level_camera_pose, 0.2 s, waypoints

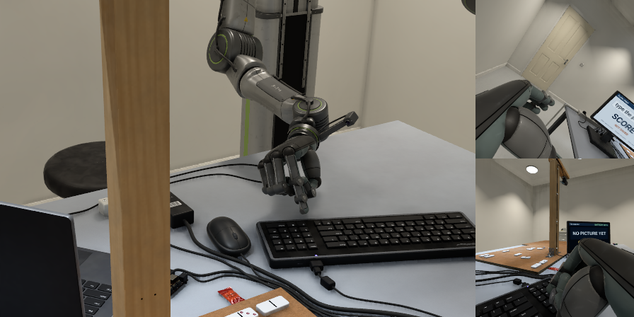R 135 578 1112, 15 65 -74, -67 -49 -56, 0, tips 25 53 96, 21 57 148, 7 51 88, -11 48 79, -26 46 71. L 911 385 1671, -55 28 -79, -81 5 58, 114, tips 18 13 147, 25 -124 148, 5 -124 149, -15 -125 145, -33 -123 122. Camera 636, 1 40 92, 100 -3 0
R534644528515565426433451444000t500500500i500500500m500500500r500500500l500500500 L728596668445528421419505558114t500500500i500500500m500500500r500500500l500500500

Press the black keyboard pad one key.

R534647526515565425433451445000i500500501
